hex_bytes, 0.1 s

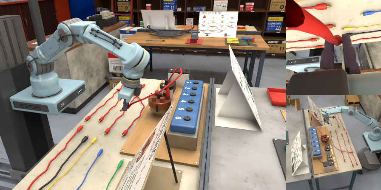R -76 416 791, -22 98 4, -20 -1 -98, 14. Base. Camera 575, -1 43 90, 100 3 0

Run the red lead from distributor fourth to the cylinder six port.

88F7DB6DB8018E7802FFF800800800
